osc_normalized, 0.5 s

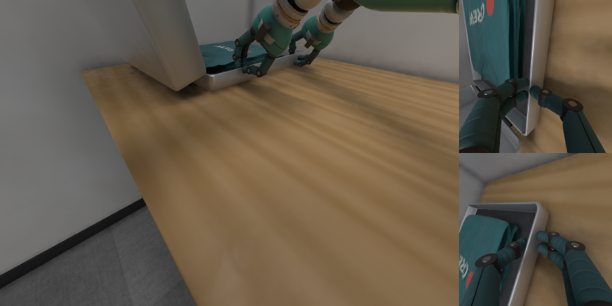R 831 -235 30, 73 9 -68, -37 -78 -50, 12, tips 0 -20 146, 12 9 147, -12 9 147. L 654 -42 37, 51 40 -76, -54 -54 -65, 0, tips 0 -1 140, 12 -17 146, -12 -18 146. Base. Head 0 42. Camera 185 0 161, 74 0 -67, 0 -100 0

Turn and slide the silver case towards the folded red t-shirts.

[0.001, -0.003, 0.002, 0.000, 0.000, 0.000, 1.00, 0.000, 0.195, -0.100, 0.000, -0.131, -0.075, 0.000, -0.160, -0.079, 0.000, 0.000, 0.000, 0.000, 0.000, 0.000, 1.00, 0.000, 0.024, 0.030, 0.000, -0.014, 0.011, 0.000, -0.013, 0.010, 0.000, 0.000, 0.000, 0.000, 0.000]
